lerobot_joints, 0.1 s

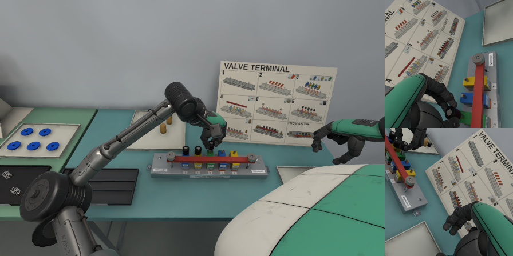R joints 97 80 -45 129 99 -84 21, 436 -226 159, 0 0 -100, 86 50 0, 37, tips 15 21 124, 23 73 125, 6 72 125, -10 40 66, -21 39 60. L joints 94 48 -54 114 87 -81 9, 507 80 112, 0 0 -100, -59 81 0, 13, tips 15 -33 124, 24 -60 125, 6 -62 125, -10 -43 56, -22 -42 51. Torso joints 130. Base. Camera 121 160 535, 73 -3 -68, -1 -100 4
{"right_j1.pos": 96.7, "right_j2.pos": 80.0, "right_j3.pos": -44.9, "right_j4.pos": 129.0, "right_j5.pos": 98.7, "right_j6.pos": -83.6, "right_j7.pos": 21.1, "right_grip.pos": 38, "right_thumb_x.pos": 14.8, "right_thumb_y.pos": 20.9, "right_thumb_z.pos": 124.2, "right_index_x.pos": 23.4, "right_index_y.pos": 72.7, "right_index_z.pos": 125.2, "right_middle_x.pos": 6.3, "right_middle_y.pos": 72.3, "right_middle_z.pos": 125.0, "right_ring_x.pos": -9.6, "right_ring_y.pos": 40.2, "right_ring_z.pos": 65.8, "right_little_x.pos": -21.4, "right_little_y.pos": 39.4, "right_little_z.pos": 59.7, "left_j1.pos": 94.3, "left_j2.pos": 47.7, "left_j3.pos": -54.3, "left_j4.pos": 113.5, "left_j5.pos": 87.0, "left_j6.pos": -81.1, "left_j7.pos": 8.8, "left_grip.pos": 14, "left_thumb_x.pos": 15.2, "left_thumb_y.pos": -33.0, "left_thumb_z.pos": 123.8, "left_index_x.pos": 23.7, "left_index_y.pos": -60.4, "left_index_z.pos": 125.0, "left_middle_x.pos": 6.4, "left_middle_y.pos": -61.6, "left_middle_z.pos": 124.8, "left_ring_x.pos": -9.7, "left_ring_y.pos": -42.8, "left_ring_z.pos": 55.7, "left_little_x.pos": -22.1, "left_little_y.pos": -42.1, "left_little_z.pos": 50.9, "t1.pos": 129.6, "forward.pos": 0.0, "left.pos": 0.0, "turn_left.pos": 0.0}

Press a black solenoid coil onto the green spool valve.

{"right_j1.pos": 96.7, "right_j2.pos": 80.1, "right_j3.pos": -44.9, "right_j4.pos": 129.0, "right_j5.pos": 98.7, "right_j6.pos": -83.6, "right_j7.pos": 21.0, "right_grip.pos": 38, "right_thumb_x.pos": 14.9, "right_thumb_y.pos": 20.9, "right_thumb_z.pos": 124.1, "right_index_x.pos": 23.4, "right_index_y.pos": 72.6, "right_index_z.pos": 125.3, "right_middle_x.pos": 6.2, "right_middle_y.pos": 72.7, "right_middle_z.pos": 124.9, "right_ring_x.pos": -9.6, "right_ring_y.pos": 40.1, "right_ring_z.pos": 65.5, "right_little_x.pos": -21.3, "right_little_y.pos": 39.5, "right_little_z.pos": 59.7, "left_j1.pos": 93.9, "left_j2.pos": 47.8, "left_j3.pos": -54.4, "left_j4.pos": 113.8, "left_j5.pos": 87.0, "left_j6.pos": -80.8, "left_j7.pos": 8.3, "left_grip.pos": 0, "left_thumb_x.pos": 17.2, "left_thumb_y.pos": -59.0, "left_thumb_z.pos": 112.8, "left_index_x.pos": 21.0, "left_index_y.pos": -46.7, "left_index_z.pos": 119.3, "left_middle_x.pos": 5.7, "left_middle_y.pos": -47.8, "left_middle_z.pos": 118.2, "left_ring_x.pos": -9.8, "left_ring_y.pos": -42.9, "left_ring_z.pos": 55.4, "left_little_x.pos": -21.8, "left_little_y.pos": -42.2, "left_little_z.pos": 51.0, "t1.pos": 129.6, "forward.pos": 0.1, "left.pos": 0.1, "turn_left.pos": 0.0}
